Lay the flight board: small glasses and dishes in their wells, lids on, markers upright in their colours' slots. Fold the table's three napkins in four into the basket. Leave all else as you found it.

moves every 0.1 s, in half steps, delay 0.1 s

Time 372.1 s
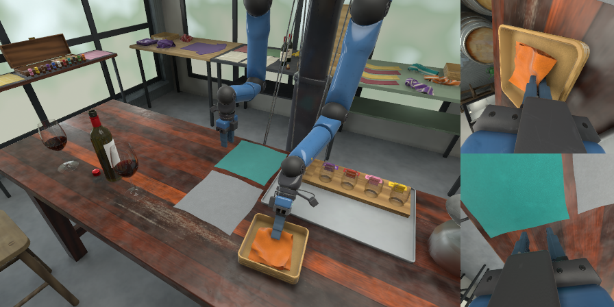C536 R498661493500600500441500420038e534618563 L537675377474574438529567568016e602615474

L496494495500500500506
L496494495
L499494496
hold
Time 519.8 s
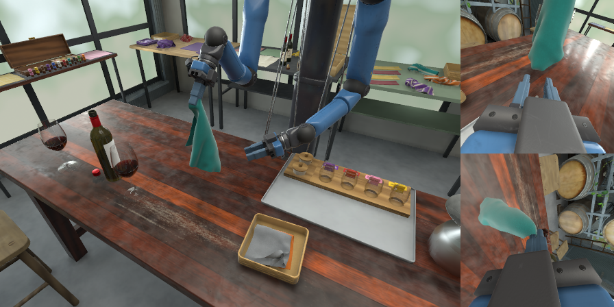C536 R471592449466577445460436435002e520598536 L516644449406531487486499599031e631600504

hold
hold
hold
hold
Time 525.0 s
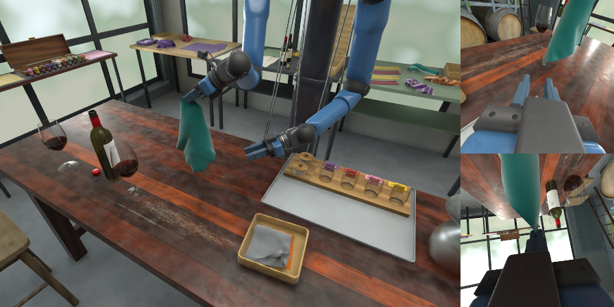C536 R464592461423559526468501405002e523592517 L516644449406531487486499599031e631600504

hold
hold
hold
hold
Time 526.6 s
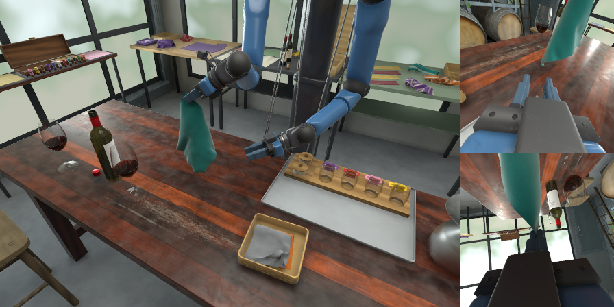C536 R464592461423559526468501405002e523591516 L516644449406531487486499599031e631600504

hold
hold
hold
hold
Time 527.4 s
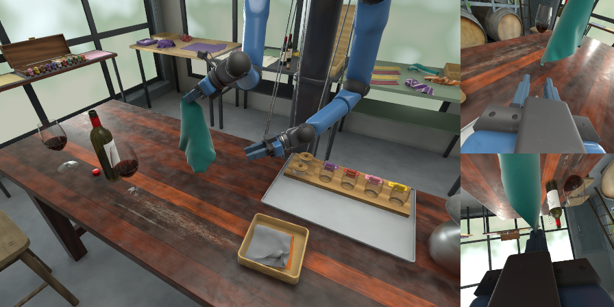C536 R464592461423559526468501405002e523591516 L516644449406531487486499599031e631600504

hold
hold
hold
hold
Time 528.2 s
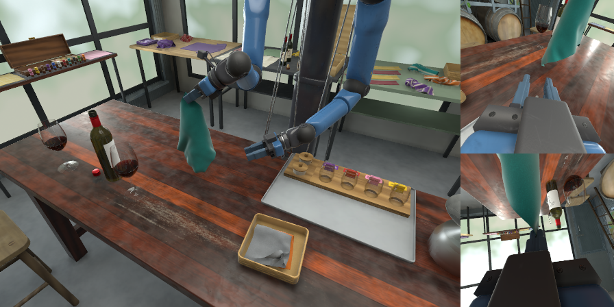C536 R464592461423559526468501405002e523591516 L516644449406531487486499599031e631600504

hold
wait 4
R500498500
R500490500e500492500 L500490500e501492502
R500476500e500478500 L500476500e501478502
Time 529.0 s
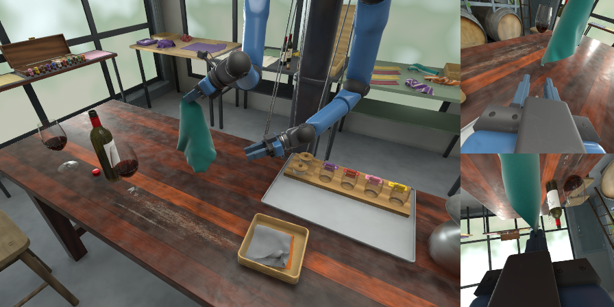C536 R464592461423559526468501405002e523591516 L516644449406531487486499599031e631600504

R500466500e500466500 L500466500e500466500
R501468502e501466502 L501468502e500466500
R501480502e501480502 L501480502e500478500
hold
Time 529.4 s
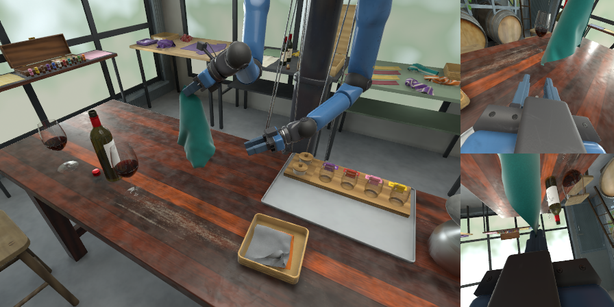C536 R464585461423559526468500405002e523585516 L517637449406531487486499599031e631594504

hold
hold
hold
hold
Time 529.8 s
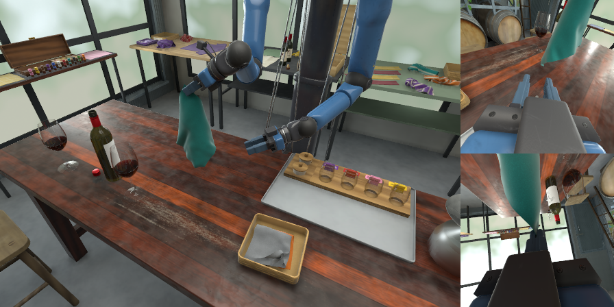C536 R464585461423559526468501405002e523585516 L517637449406531487486499599031e631593504

hold
hold
R500500500
hold
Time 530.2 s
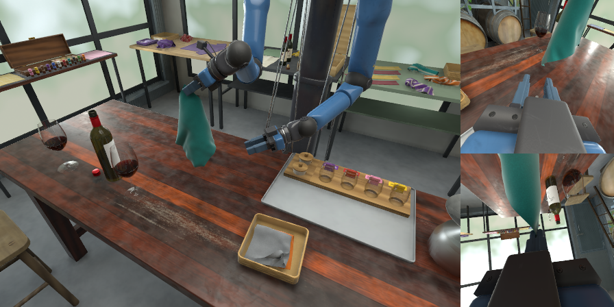C536 R464585461423559526468501405002e523585516 L517637449406531487486499599031e631593504

hold
R501506492491498492500
R502512486481498484500 L500500500
R503514483479498481500
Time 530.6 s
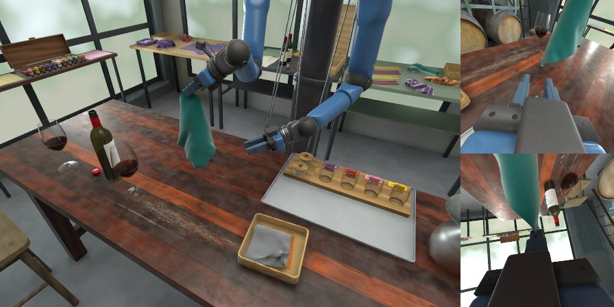C536 R464586459426563523469497405002e523585516 L517637449406531487486499599031e631593504

R503516480477498479500
R502516479477498479500
R502514479477498479500
R503514480477498479500
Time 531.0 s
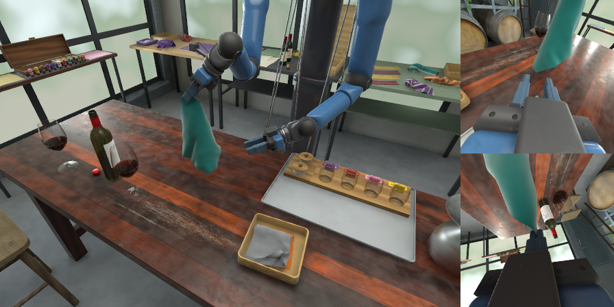C536 R465590455436577510469486406002e521584516 L517637449406531487486499599031e631593504

R505512479476498481500
R504512482477500479500
R504512482480504480500
R503510483483510480500
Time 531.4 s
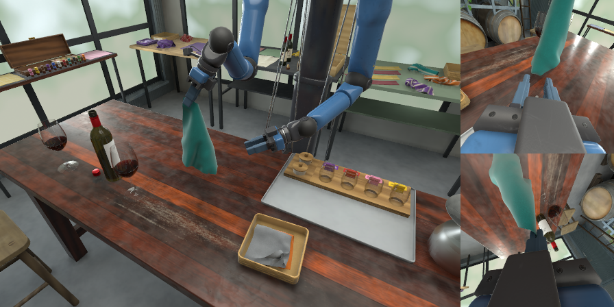C536 R466593451449586496466475409002e518584517 L517637449406531487486499599031e631593504

R502508486486516481500
R503508488487520482500
R503508488487522482500
R503506488489522481500
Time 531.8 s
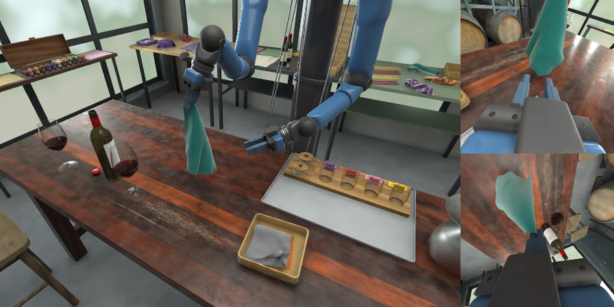C536 R466595447461592492451472418002e515583516 L517637449406531487486499599031e631593504

R503506488489522481500
R505506486489520481500
R503506488489520481500
R502506486487522482500
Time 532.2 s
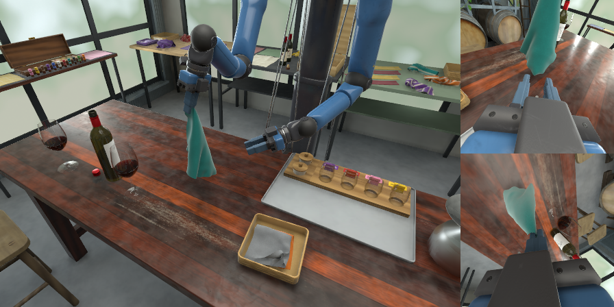C536 R467597445473596489434473430002e512581514 L517637449406531487486499599031e631593504

R504506485487522482500
R505506486487520482500
R503504488487520482500
R502502493491524487500
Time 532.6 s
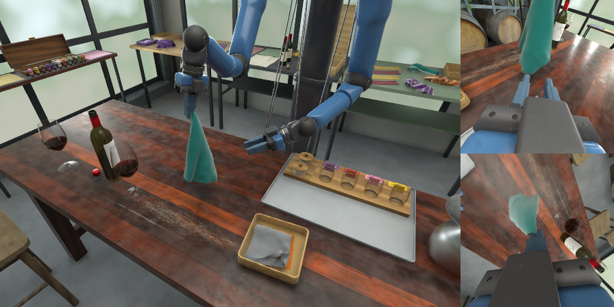C536 R468598441484597483420477444002e509580513 L517637449406531487486499599031e631593504

R500500497494528492500
R502500499496530495500
R502500499496530495500
R503500498495530494500
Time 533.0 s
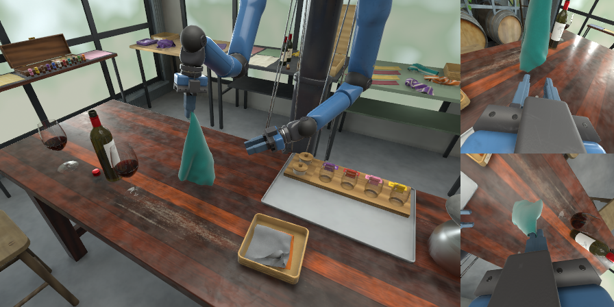C536 R468598441486597482409480464002e508580513 L517637449406531487486499599031e631593504

R500500497495530494500
R499500498496530495500
R500500500496530495500
R502500499495528494500
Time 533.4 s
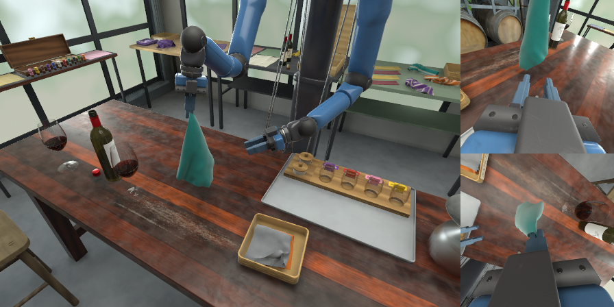C536 R468599440486597482402484486002e508580513 L517637449406531487486499599031e631593504

R502500499495528494500
R502498499496530495500
R500498497496530495500
R500500497496530495500
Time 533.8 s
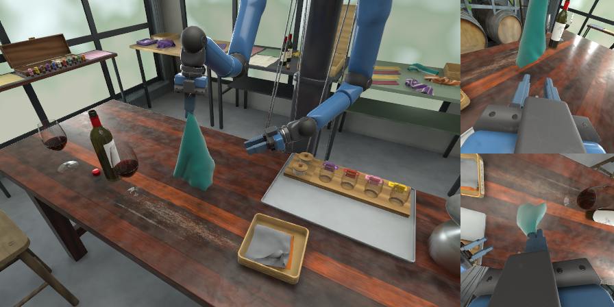C536 R468599440486597482401488509002e508580513 L517637449406531487486499599031e631593504

R502500499495530494500
R502500499495530494500
R500500500496530495500
R502500499496530495500
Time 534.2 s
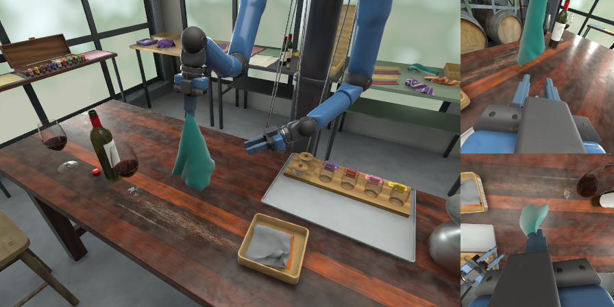C536 R469599439487597482406493532002e508580513 L517637449406531487486499599031e631593504

R502500499495528494500
R500500497495528494500
R500500497496530495500
R502500499496530495500
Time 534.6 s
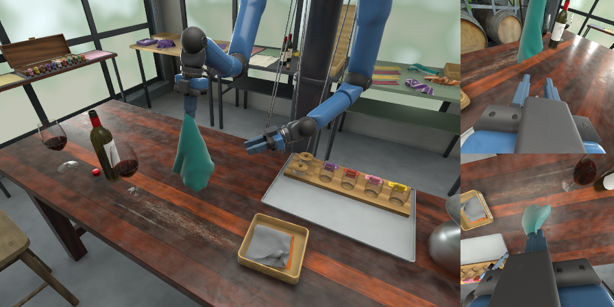C536 R469599439487597482415498553002e508579512 L517637449406531487486499599031e631593504

R502500499496530495500
R502500499495530494500
R502500499494530495500
R500500500495530496500
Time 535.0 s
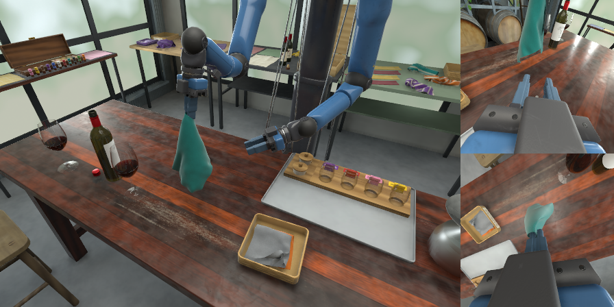C536 R469599438487597482430504571002e508579512 L517637449406531487486499599031e631593504

R502500499496528495500
R502498499495528494500
R500498500495530494500
R500500500496530495500
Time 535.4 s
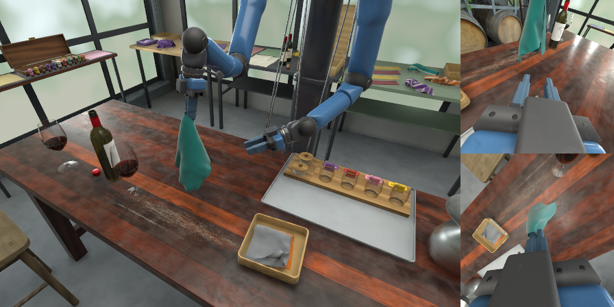C536 R469599438486597481448509585002e509579512 L517637449406531487486499599031e631593504

R502500499496530495500
R503500500496530495500
R501500502495530494500
R500500500495528494500
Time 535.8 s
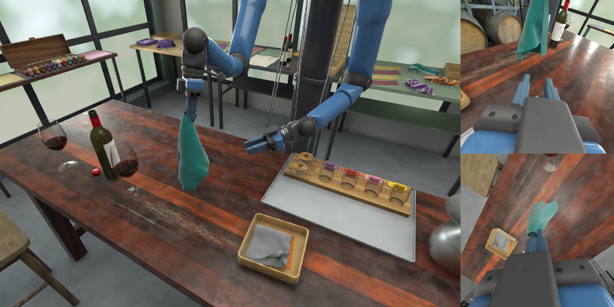C536 R469599438486597482469513594002e509579512 L517637449406531487486499599031e631593504

R500500500496528495500
R502500499496530495500
R502500499495530494500
R502498499495530494500
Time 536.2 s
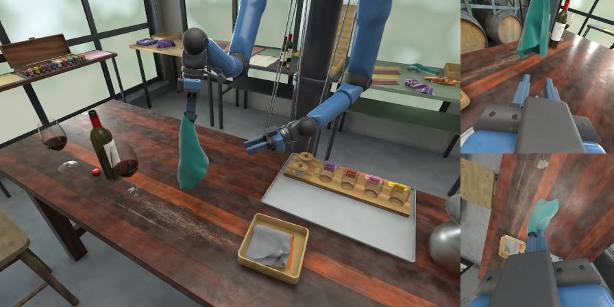C536 R469599438486597482492517598002e509579512 L517637449406531487486499599031e631593504

R500498500496528495500
R500500500498516497500
hold
hold
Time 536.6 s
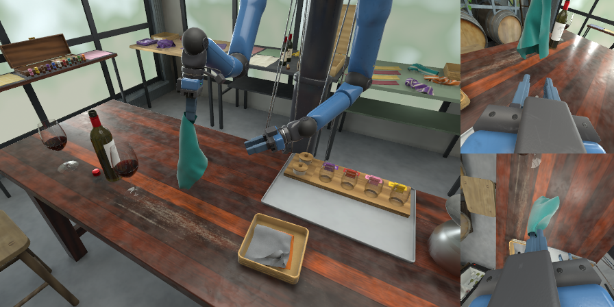C536 R469599438487597482509519598002e509579512 L517637449406531487486499599031e631593504

hold
hold
hold
R501498502499514498500
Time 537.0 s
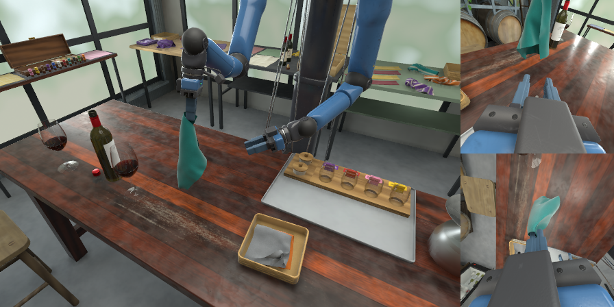C536 R469599438487597482508519598002e509579512 L517637449406531487486499599031e631593504

R501500502496526495500
R502500499496530495500
R502500499496530495500
R502498499495530494500
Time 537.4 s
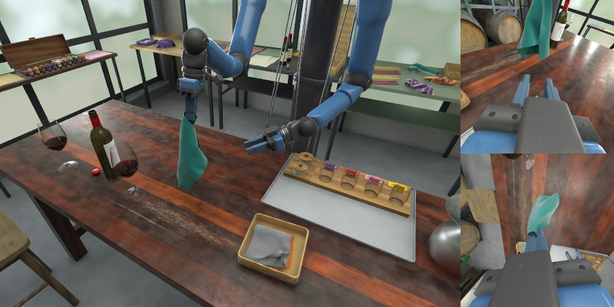C536 R470599438486597482527521594002e509579512 L517637449406531487486499599031e631593504

R500500500495530494500
R500500500496530495500
R500500500496530495500
R502500499495530496500
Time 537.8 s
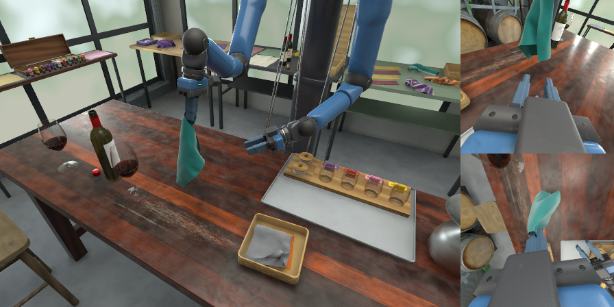C536 R470600438487598482549522584002e509579512 L517637449406531487486499599031e631593504

R503500500495530496500
R501500502495528494500
R500498500495526494500
R500498500498518497500
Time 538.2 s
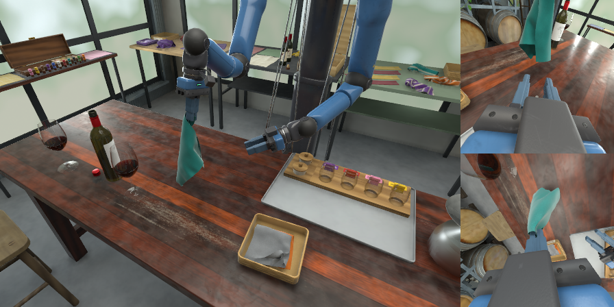C536 R470600438487597482567522571002e509579512 L517637449406531487486499599031e631593504

hold
R500500500
hold
hold
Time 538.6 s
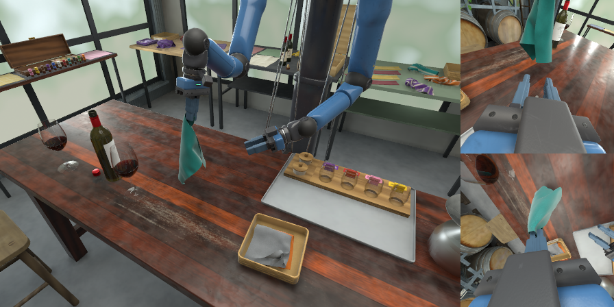C536 R470600437486597482571522567002e509579512 L517637449406531487486499599031e631593504

hold
hold
hold
hold
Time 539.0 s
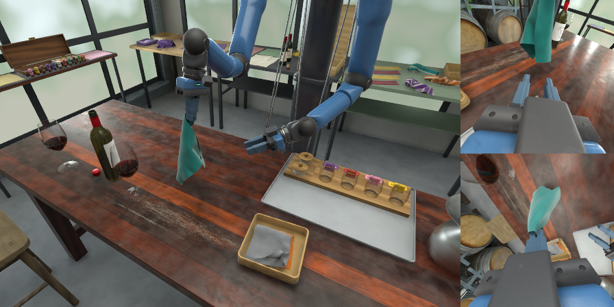C536 R470600438486597482571522567002e509579512 L517637449406531487486499599031e631593504

hold
hold
hold
hold
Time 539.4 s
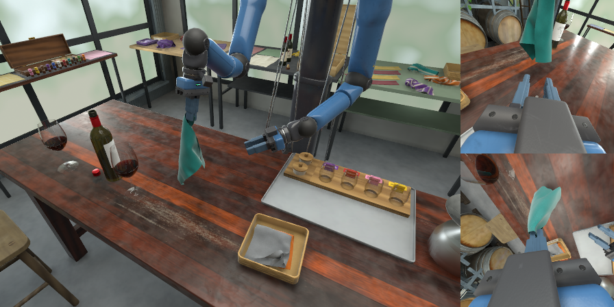C536 R470600437486597482571522567002e509579512 L517637449406531487486499599031e631593504

hold
hold
hold
hold
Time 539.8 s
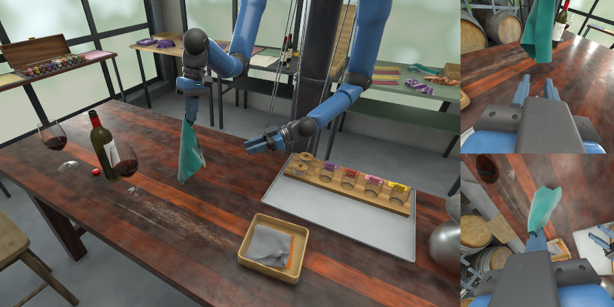C536 R470600438486597482571522567002e509579512 L517637449406531487486499599031e631593504

hold
hold
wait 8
R503498500502488503500
R506496498504476505500
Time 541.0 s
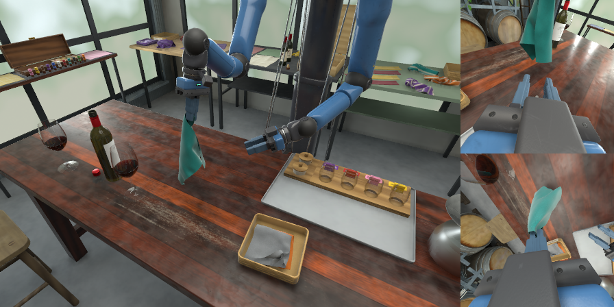C536 R470600438486597482570522568002e509579512 L517637449406531487486499599031e631593504

R506496498504474505500
R506496498503474508500
R506496498503474508500
R506498498504472505500
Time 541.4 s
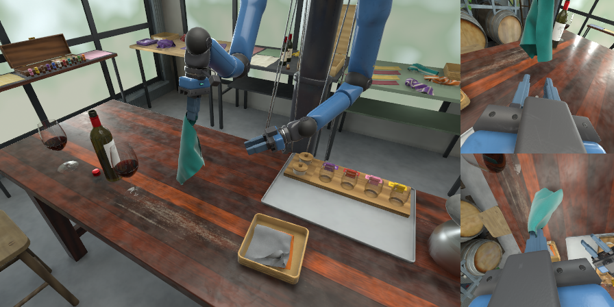C536 R471599437485597482554523581002e510579512 L517637449406531487486499599031e631593504

R506496498504472505500
R506496498503474508500
R505496496503474508500
R506496498504474505500
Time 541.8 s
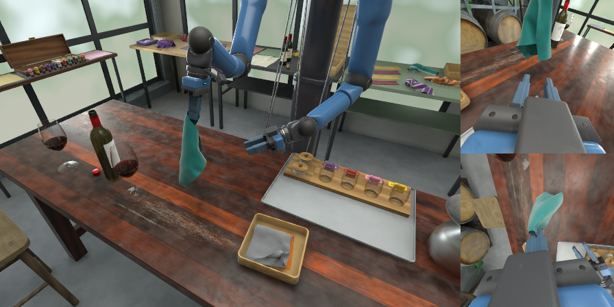C536 R473598437484597481535523591002e511580512 L517637449406531487486499599031e631593504

R506496498504474505500
R506496498503474508500
R506496498503474508500
R506496498505472506500
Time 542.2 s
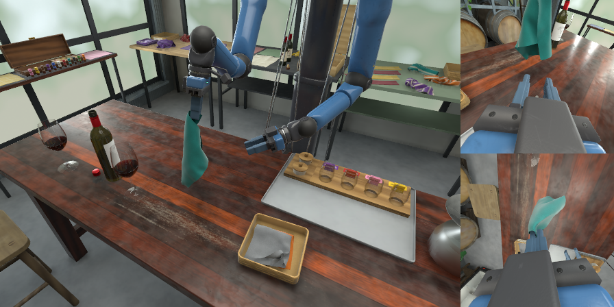C536 R474597436483597481514522597002e511580511 L517637449406531487486499599031e631593504

R506498498505472506500
R505498496504474505500
R505496496504474505500
R506496498503474508500
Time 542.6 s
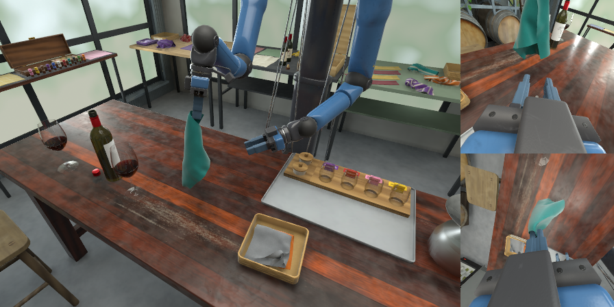C536 R475597435483597480493519598002e512580511 L517637449406531487486499599031e631593504

R506496498503474508500
R506496498504474505500
R506496498504472505500
R506496498503472508500
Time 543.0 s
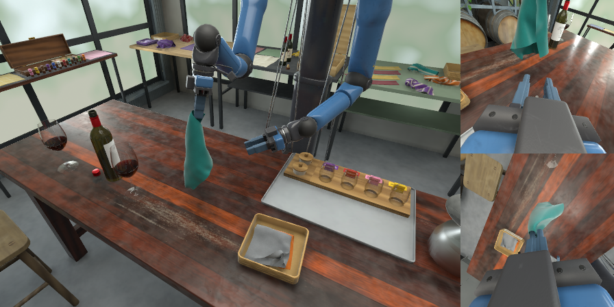C536 R476596435483596479472516595002e512580511 L517637449406531487486499599031e631593504

R506496498503474508500
R506496498504474505500
R506496498504474505500
R506496498503474508500
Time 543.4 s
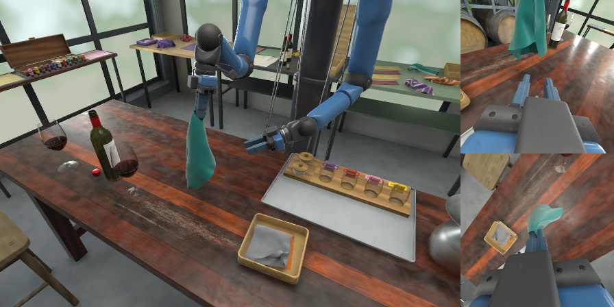C536 R478595434483596478452511587002e513580511 L517637449406531487486499599031e631593504

R506498498503474508500
R508498497504474505500
R508496497504472505500
R506496498505474506500
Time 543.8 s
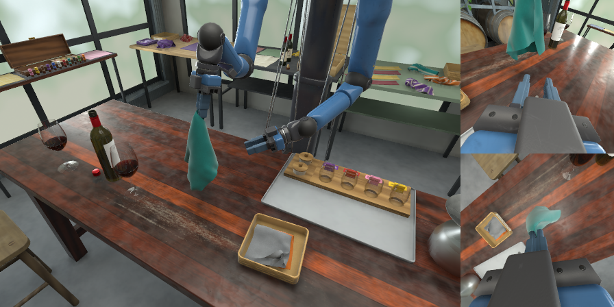C536 R479595434482596477435507576002e514580511 L517637449406531487486499599031e631593504

R504498499502486503500
R502498499500496500500
hold
hold
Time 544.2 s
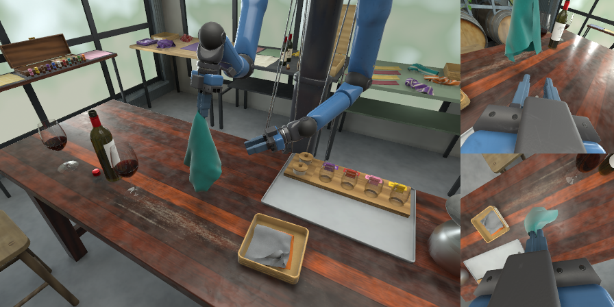C536 R480594433483596476428504569002e514580511 L517637449406531487486499599031e631593504

hold
hold
hold
hold
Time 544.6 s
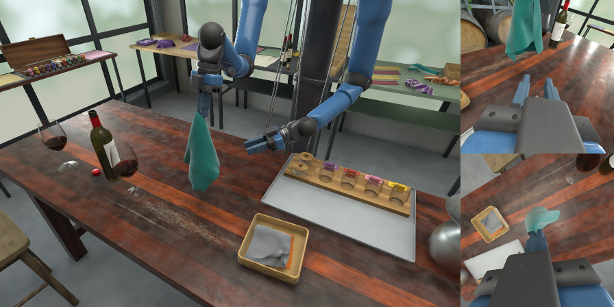C536 R480595433483596476428504570002e514580511 L517637449406531487486499599031e631593504

hold
hold
hold
hold
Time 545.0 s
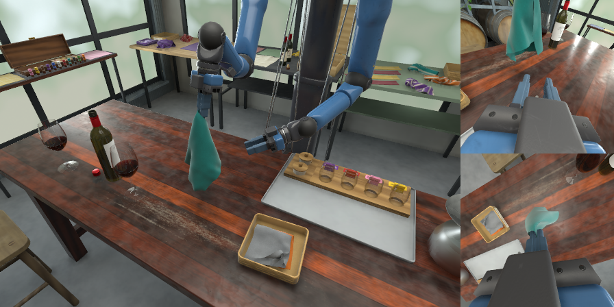C536 R480594433483596476428504570002e514580511 L517637449406531487486499599031e631593504

hold
hold
hold
hold
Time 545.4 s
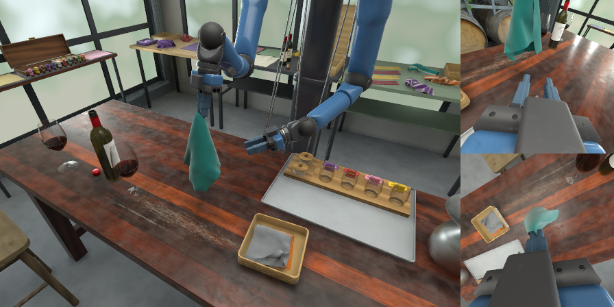C536 R480594433483596476428504570002e514580511 L517637449406531487486499599031e631593504

hold
hold
hold
hold
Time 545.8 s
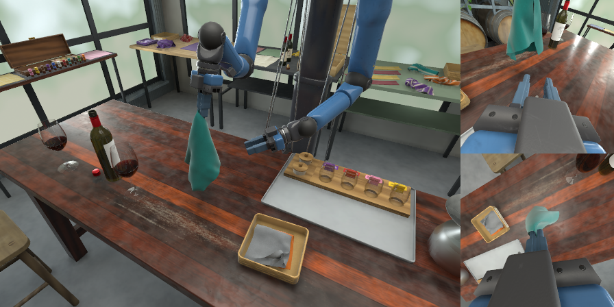C536 R480594433483596476428504570002e514580511 L517637449406531487486499599031e631593504

hold
hold
hold
hold
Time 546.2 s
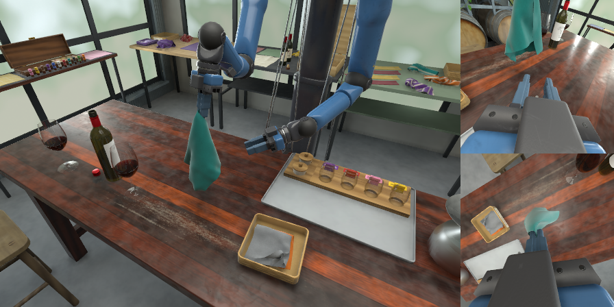C536 R480594433483596476428504570002e514580511 L517637449406531487486499599031e631593504

hold
hold
hold
hold
